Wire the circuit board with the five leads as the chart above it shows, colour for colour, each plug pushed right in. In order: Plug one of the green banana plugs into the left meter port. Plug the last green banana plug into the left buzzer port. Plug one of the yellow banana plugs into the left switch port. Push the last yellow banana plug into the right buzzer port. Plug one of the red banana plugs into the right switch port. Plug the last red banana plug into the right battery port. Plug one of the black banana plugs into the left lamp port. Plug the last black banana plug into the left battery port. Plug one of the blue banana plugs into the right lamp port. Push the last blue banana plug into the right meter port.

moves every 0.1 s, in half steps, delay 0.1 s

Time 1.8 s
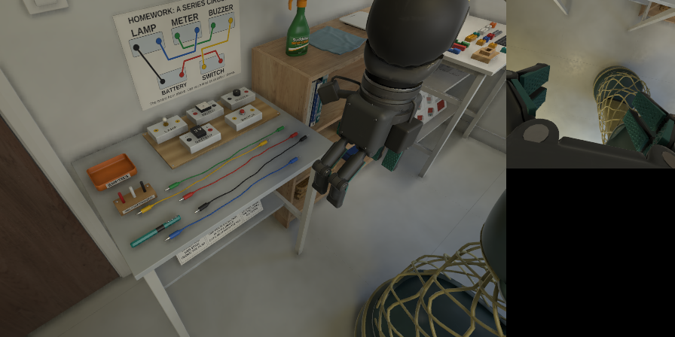C545 R540585327500600501581500559112e607524427

hold
B503500504
B509500514
B517500528
R497502500 B526501542
B534502554
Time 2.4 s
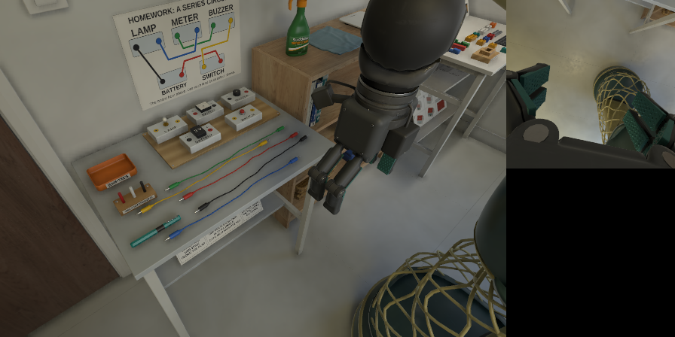C545 R537585324499600501577500563112e601524428

B539502563
R499500498 B543503569
B546503573
B547503573
B546503571
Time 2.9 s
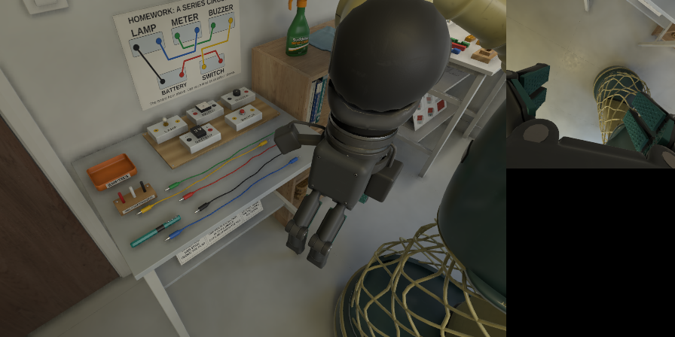C545 R525585305499600501559500581112e563524422

B542503566
B537502558
B531502547
B523501535
R501500502 B514501520
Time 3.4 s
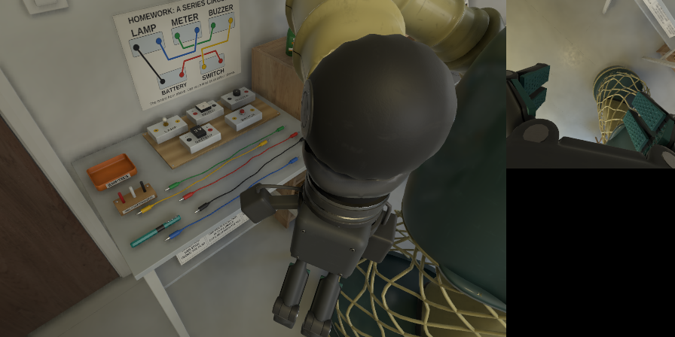C545 R519585288500600500540500592112e528524409

hold
R501498502
R501498502
hold
hold
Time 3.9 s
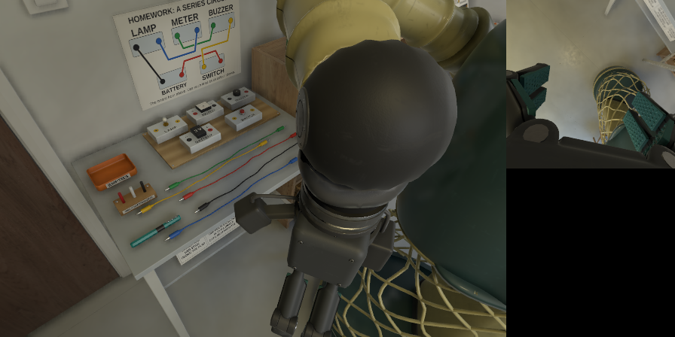C545 R518585287499600500538500592112e523524407

hold
B500500500
R497500500
R490504497498502504500
R484506495496506508500
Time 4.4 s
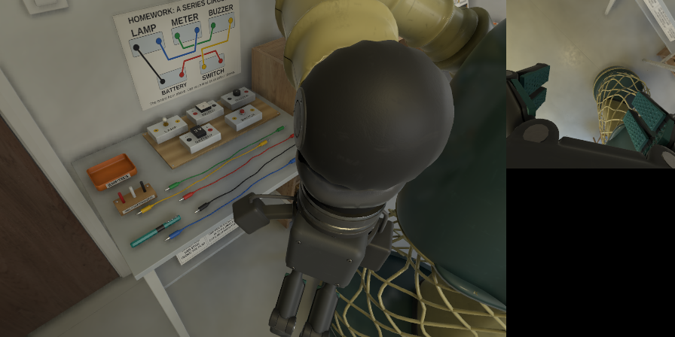C545 R517585287499600500538500592112e523524407

R478506494494508512500e507486502
R467508493492510513500e509482506
R460510493490512517500e509480506
R453510491489514521500e512478506
R446508488485514524500e513474508
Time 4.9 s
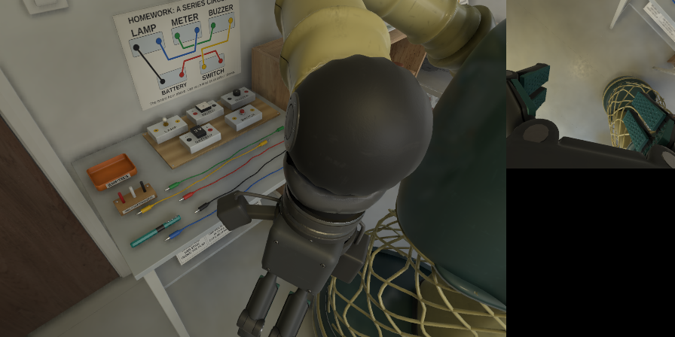C545 R509587285486599494546512588112e524521408

R439504489482512526500e516470508
R433500491481512527500e518466511
R431496492479512529500e520466510
R427490493477510533500e523462510
R427486493475506534500e527460512
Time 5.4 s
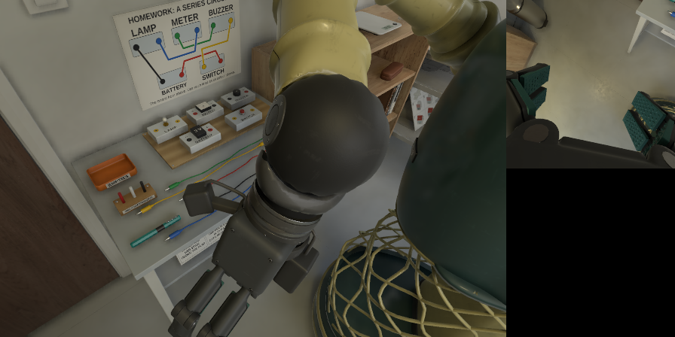C545 R491588282462590481550537578112e529513410

R429480496474502532500e530458513
R433474498475498529500e531456514
R440470500473494528500e532454513
R448468501475490527500e535454513
R459466506477486523500e538454514
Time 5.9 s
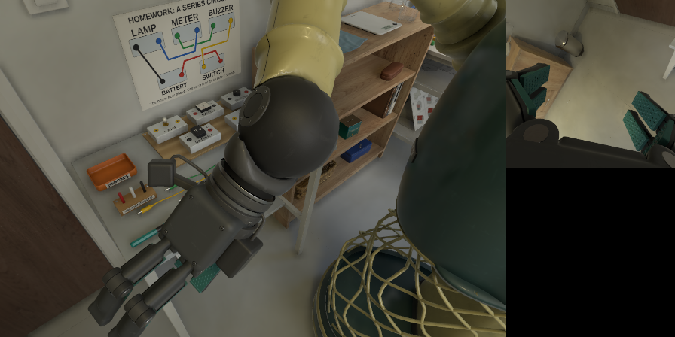C545 R473582281440570462535566566112e536502413

R470468510479482519500e541452514
R480472517482478516500e542452513
R490480523488474511500e542454513
R492492539495472506500e542458513
R485510566502472503500e540462517
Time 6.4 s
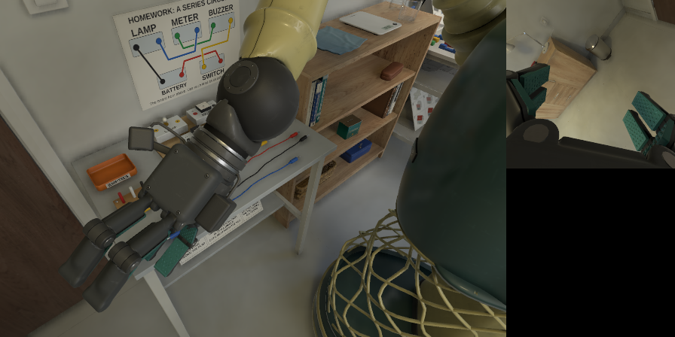C545 R467575286441554440512579560112e547489415

R470534603514474502500e537468519
R455554639523478500500e531474521
R452564662529482498500e527478519
R462566675532484496500e528478517
R475564685534486492500e530478513
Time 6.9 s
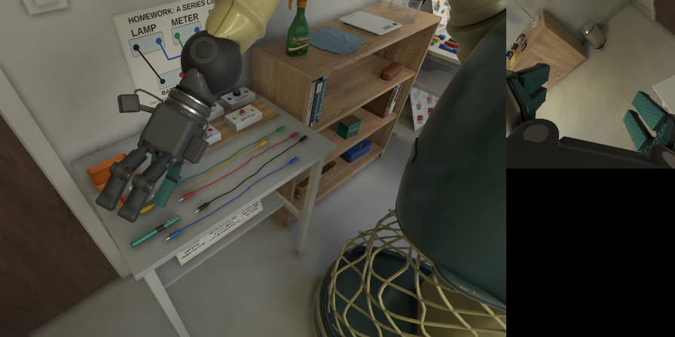C545 R458587320454565439498568574112e555482423

R487558691536488488500e528478511
R496552696536492485500e527478509
R507546698537494482500e526480505
R517542695535496481500e524484505
R524534690535498481500e521486504
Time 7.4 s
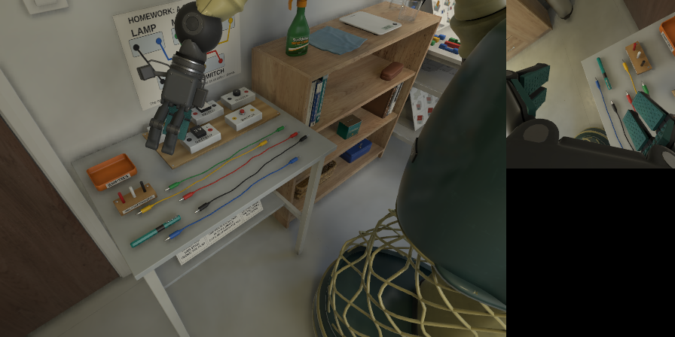C545 R457602373469586459497543590112e562478430

R529526681533500480500e518486504
R535520672530502480500e516488501
R538512659528502481500e514490499
R540506643525502481500e513492500
R540502625524504482500e510494500
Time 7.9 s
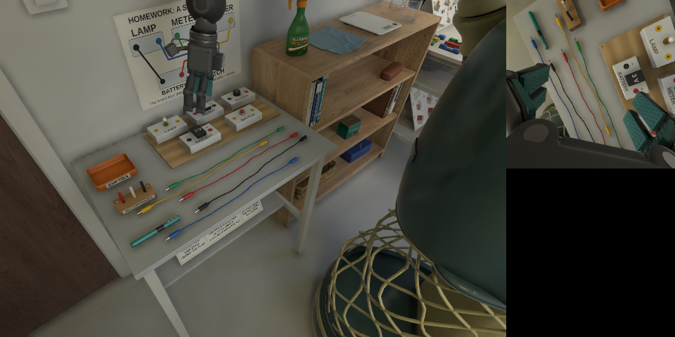C545 R467607419485597482502518598112e567475435

R538502609521504484500
R535500592518504487500
R530496573513504488500e505496496
R524496555510502490500e503498500
R515498536508500494500e500498497
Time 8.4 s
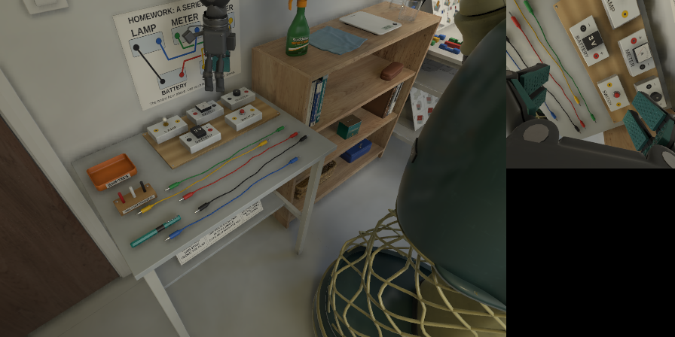C545 R477607446498600497507503600112e570474437

R506498518e498498494
R502498503e498500494
R499498498502500499500e499500496
R499500498
hold
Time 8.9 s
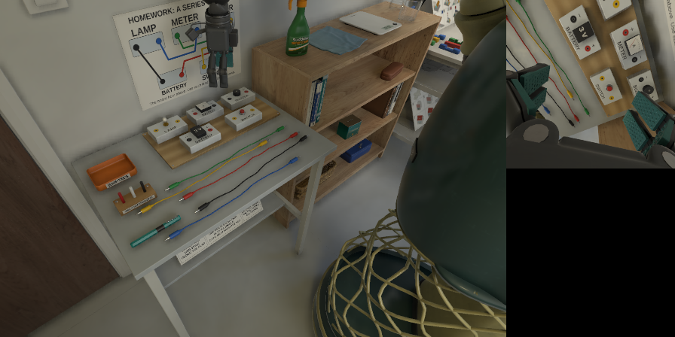C545 R478607450500600500507500600112e570474437

hold
R502500499500500500460
R513500500500496493460
R524500502500490483460
R535502503499484473460
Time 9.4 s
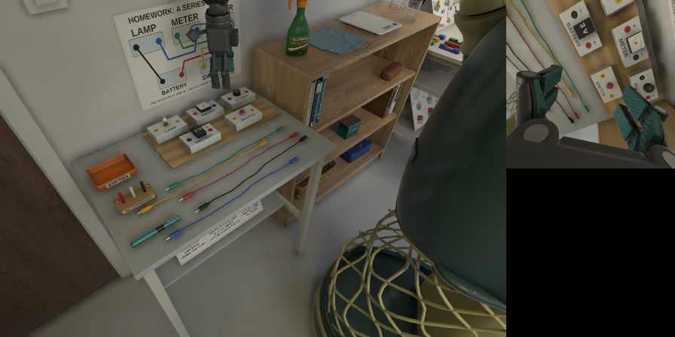C545 R480607450504600500505500600075e570474437

R546504505501478464466
R552506506503476460500
R554508505506476458500
R552514503507474457500
R548522501509474458500
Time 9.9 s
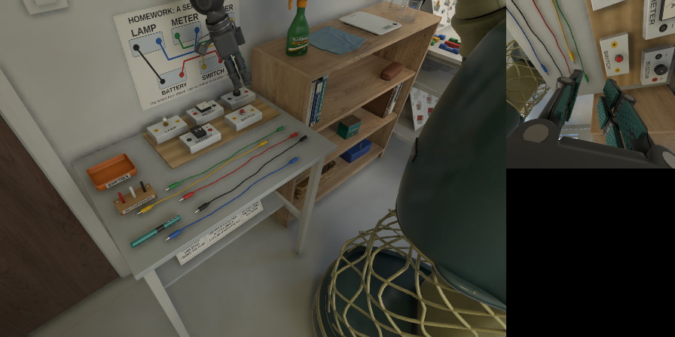C545 R493608451536593506484500599034e564477436

R546532501510474460500
R544542502511474459500
R540554500514474459500
R538566497517474460500
R538574497518476461500e427574467
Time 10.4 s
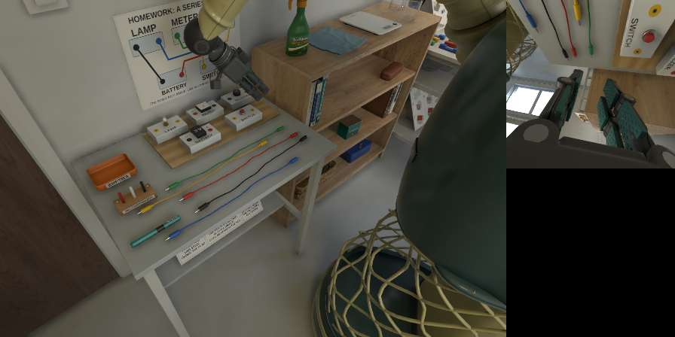C545 R505619451564572527461500592034e550487426

R535578496519476463500e432582509
R533580497522476466500e436586528
R532574499521476469500e440588523
R526558495516480475500e452572503
R519542495511486484500e468552501
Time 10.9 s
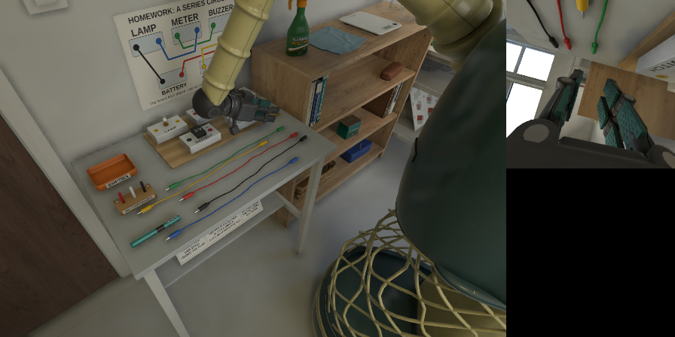C545 R514639451574542552442500582034e532509426

R510522497507494492500e484528505
hold
hold
hold
R516520508502498499489
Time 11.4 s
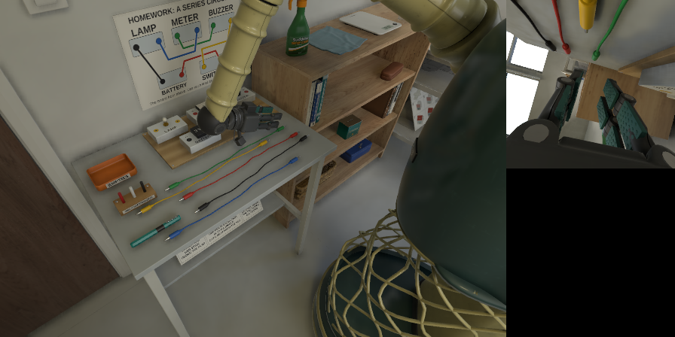C545 R515643450574536557439500579034e528516427

R530540517502494499500
R533546517500494497500
R525540513
R519534508500498500500
R509524506e493516508
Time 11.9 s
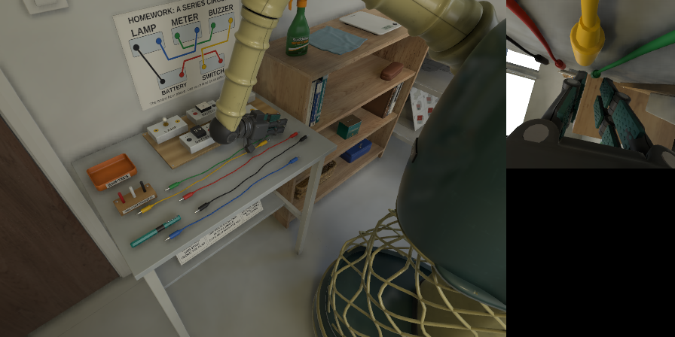C545 R522653454572534560436500577023e525522427

R504512502
hold
R504512502
hold
R504512502498500501490
R504512502498500501490
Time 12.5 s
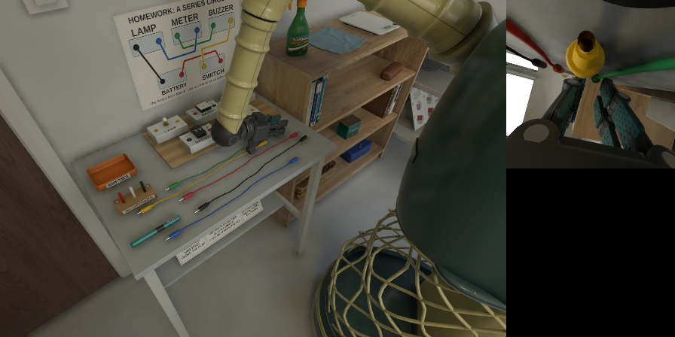C545 R522653454572534561436499577023e524523427

R504512502497500500490
R502512503498500501492
R502512503498500501493
R504512502498500501494
R504512502497502502494
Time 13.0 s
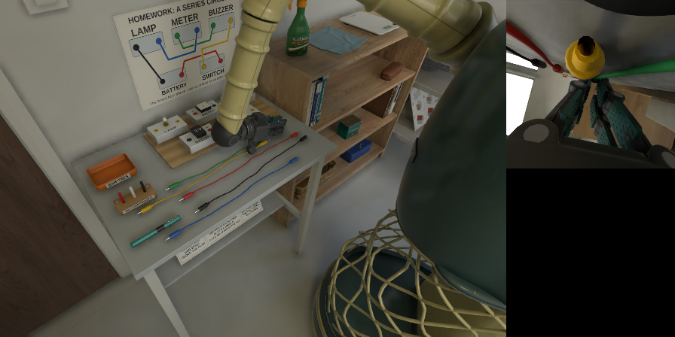C545 R522653454572533561435499576011e524523427

R504512502497502502494e503506533
Re505512556
Re506516568
Re508518570
Re508522570
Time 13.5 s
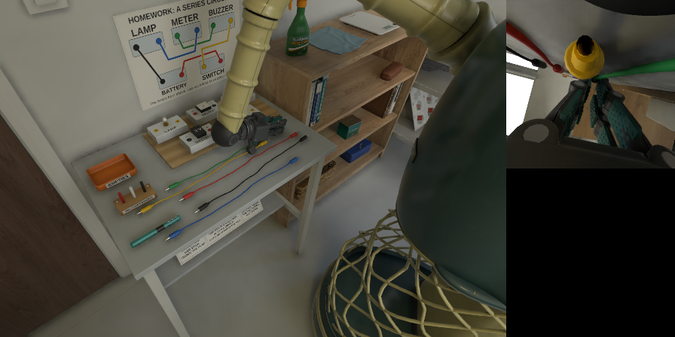C545 R522653454572533561436499576011e525525435

Re509522568
R504508502e511520564
R500484503495502504500e520492550
R494456505492502506500e533458533
R476438508490512513500e542448539
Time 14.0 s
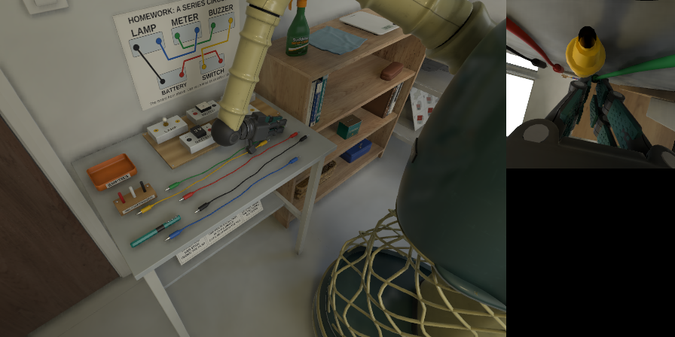C545 R522653454572535561436500576011e528527450

R460442510488524517500
R447456520486534521500
R441466522485540524500
R440468520488544527500e541490564
R443472521489544528500
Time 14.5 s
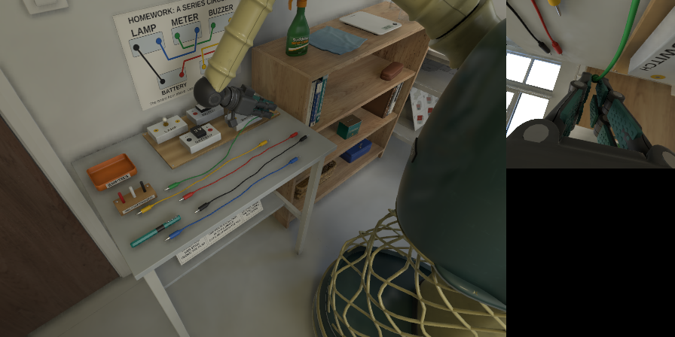C545 R511639458576553538455500589011e540517463

R446474521490542530500
R448472517493542530500
R449472516496544531500
R451476515499544531500e541486541
R451476515501544532500e541482534
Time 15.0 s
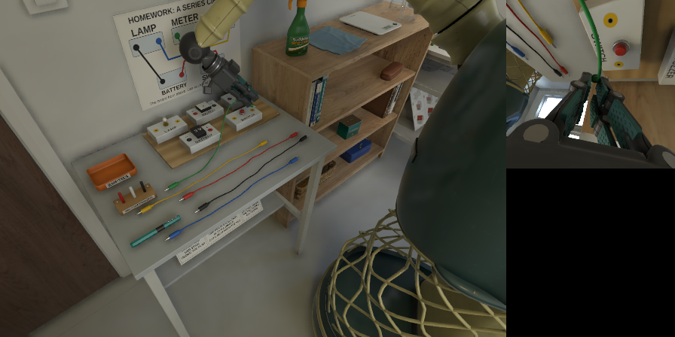C545 R497632463566575504494500600011e550513476

R453476511503544530500e539478525
R453474508507544530500e536474518
R452476506509544528500
R454480502510542530500
R456484501513542530500
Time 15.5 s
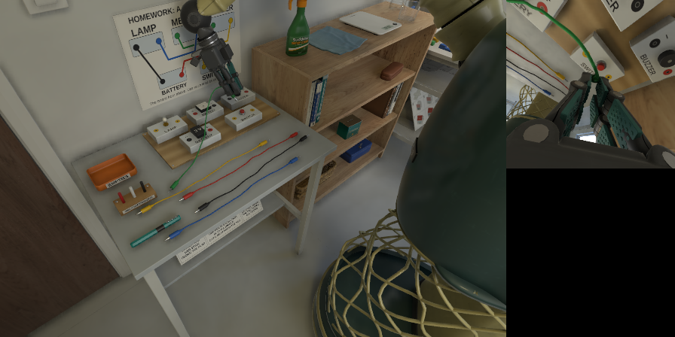C545 R483625466540590486534499594011e560508483

R458486497516544528500
R459490496519544525500
R460496493521542524500
R461500492523542523500e493460438
R460502490524542522500
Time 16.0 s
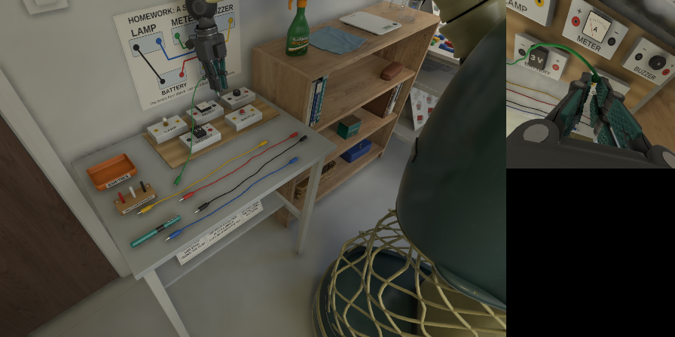C545 R472623466511599490568499573011e563497474

R458502487527542519500
R455504487528542517500
R455506487528542514500
R455506487530540513500e446498363
R456506488530538510500e445512371
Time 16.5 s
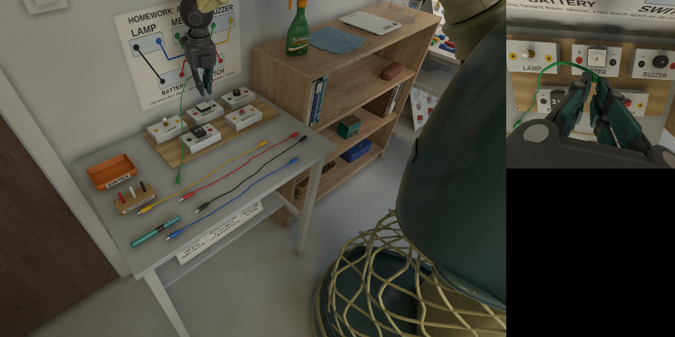C545 R460623463495599513591499541011e554490447

R462506489525532506500e452522391
R471506492520524503500e462522416
R486504495511512502500e478514451
R496502498
hold
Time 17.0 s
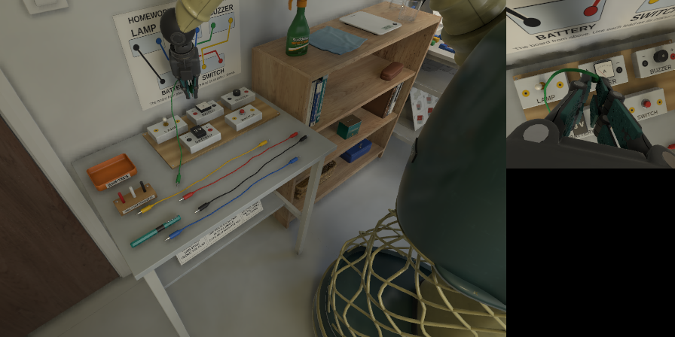C545 R451624461496594533599499516011e544494423

hold
R500504500
R500518500
R501538502
R500552503
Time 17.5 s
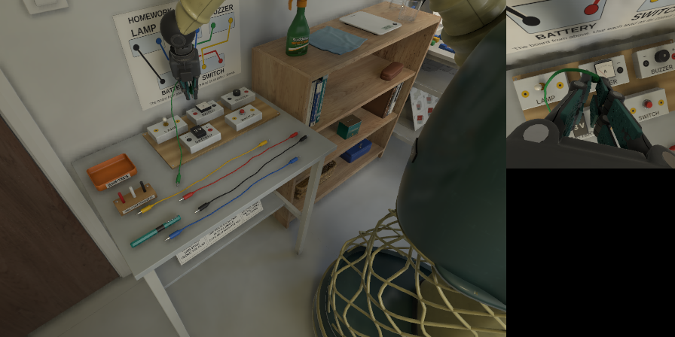C545 R451626461496594533599499516011e543495423

R500554503
R500550500
R500540500
R500524500
hold
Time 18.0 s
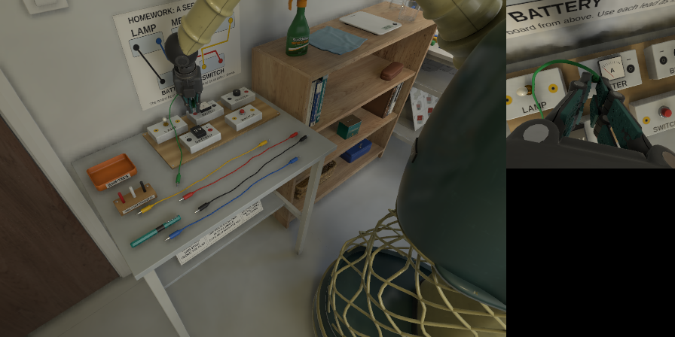C545 R451639462496594533599499516011e537502422

hold
hold
hold
R502502499
R502504499
R502508499
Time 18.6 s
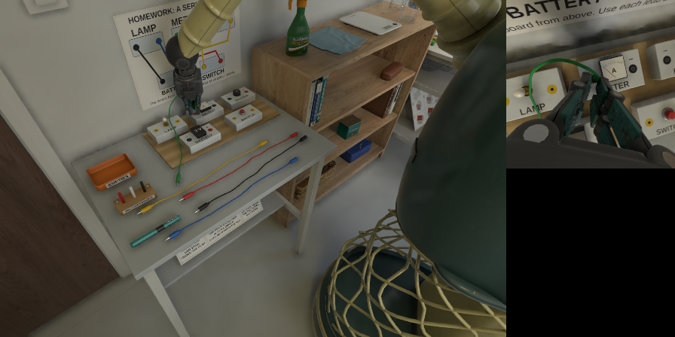C545 R451640462496594533599499516011e536502422

R500512500
R500512500e495508506
R500510500
R500512500
R500514500
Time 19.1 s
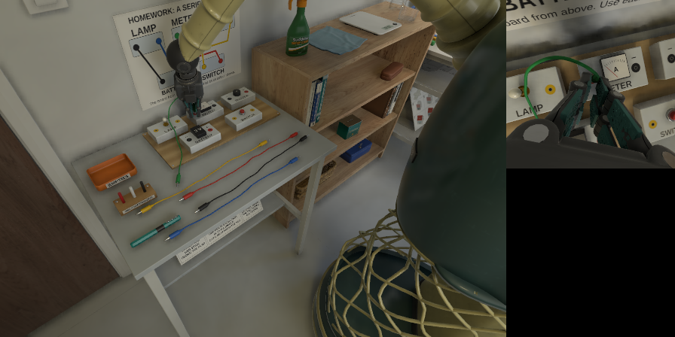C545 R451643462496594533599499516011e535504422

R500514500
R500514500
R501518502
R501520502499500498500
R501520502
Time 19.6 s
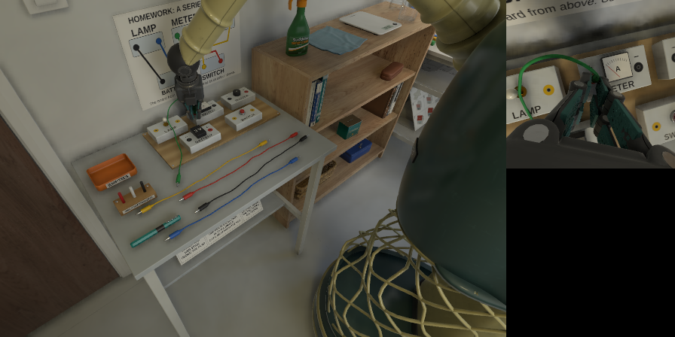C545 R451645462495594534599499516011e534505421

R501522502
R501528502
R498502501500500500500
R500502503496500498500
hold
